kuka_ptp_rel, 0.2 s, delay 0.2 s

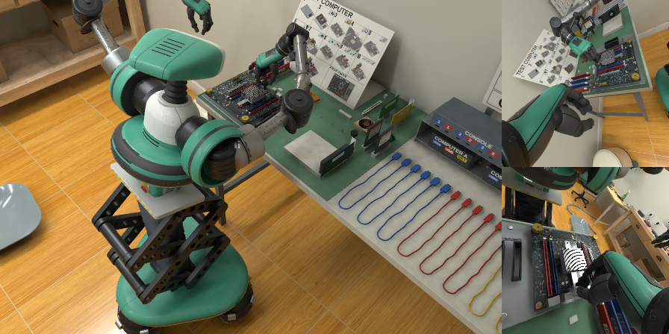R joints 109 6 -78 57 123 -99 -82, 520 62 917, -1 0 -100, -76 65 1, 9, tips 15 31 125, 15 66 126, 6 44 74, -10 40 66, -21 39 59. L joints 28 126 -7 100 158 -70 -63, 455 364 1025, 1 0 -100, -49 87 0, 13, tips 15 -33 125, 24 -61 126, 7 -61 126, -10 -41 66, -21 -39 59. Torso joints 130. Base. Camera -416 -951 1964, 44 51 -74, 76 -65 -1

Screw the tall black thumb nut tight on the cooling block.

R: PTP_REL {A1 0.46, A2 9.08, A3 -1.82, A4 13.37, A5 -1.20, A6 13.93, A7 19.01}
R: GRIP(0.0)
R: SET_thumb({thumb_x 0.1, thumb_y 1.0, thumb_z -0.3})
R: SET_middle({middle_x 0.1, middle_y 0.1, middle_z -2.3})
R: SET_ring({ring_x 0.0, ring_y 0.5, ring_z -1.7})
R: SET_little({little_x 0.0, little_y 0.6, little_z -1.6})
L: PTP_REL {A1 0.04, A2 0.09, A3 0.07, A4 0.08, A5 0.03, A6 0.02, A7 0.09}
L: GRIP(13.7)
